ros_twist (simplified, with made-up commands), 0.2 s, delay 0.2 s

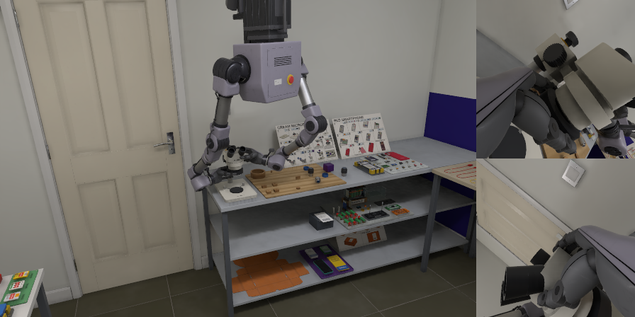R 245 -21 1018, 41 91 11, 89 -42 19, 73, tips 15 4 124, 25 94 125, 5 90 125, -12 42 56, -28 40 51. L 262 12 922, -66 -75 3, -75 66 -1, 88, tips 15 3 125, 26 -103 125, 5 -97 126, -15 -95 121, -38 -92 108. Base. Camera -1098 1268 1639, 68 -65 -33, -70 -71 -5

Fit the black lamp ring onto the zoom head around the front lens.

right_twist: {linear: {x: 0.000, y: 0.000, z: 0.000}, angular: {x: 0.00, y: 0.00, z: 0.00}}
right_gripper: {position: 0.058}
right_thumb: {thumb_x: 0.000, thumb_y: 0.000, thumb_z: 0.000}
right_index: {index_x: 0.000, index_y: 0.000, index_z: 0.000}
right_middle: {middle_x: 0.000, middle_y: 0.000, middle_z: 0.000}
right_ring: {ring_x: 0.000, ring_y: 0.000, ring_z: 0.000}
right_little: {little_x: 0.000, little_y: 0.000, little_z: 0.000}
left_twist: {linear: {x: 0.002, y: -0.002, z: 0.004}, angular: {x: 0.00, y: 0.00, z: 0.00}}
left_gripper: {position: 0.073}
left_thumb: {thumb_x: 0.000, thumb_y: 0.000, thumb_z: 0.000}
left_index: {index_x: 0.000, index_y: 0.000, index_z: 0.000}
left_middle: {middle_x: 0.000, middle_y: 0.000, middle_z: 0.000}
left_ring: {ring_x: 0.000, ring_y: 0.000, ring_z: 0.000}
left_little: {little_x: 0.000, little_y: 0.000, little_z: 0.000}
cmd_vel: {linear: {x: 0.000, y: 0.000}, angular: {z: 0.00}}
